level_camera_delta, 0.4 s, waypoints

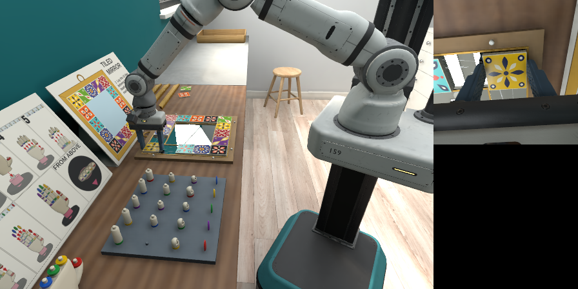R -233 473 760, 0 100 0, -99 0 11, 55. Base. Camera 502, -1 53 85, 100 3 0

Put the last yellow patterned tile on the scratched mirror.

R500502500500500500511 B500500500
